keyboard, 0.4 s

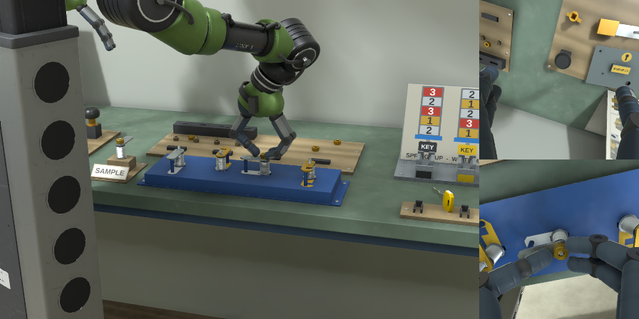R 39 498 1326, 4 100 -1, 92 -4 -39, 14, tips 0 -16 129, 12 14 130, -12 15 130. L -368 337 1613, 14 99 -2, -98 15 10, 126, tips 0 75 145, 12 -74 147, -12 -74 147. Base. Camera 552, -1 35 94, 100 1 0

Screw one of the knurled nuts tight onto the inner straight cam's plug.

R> x11 thumb 0 6 0 middle 0 -6 1
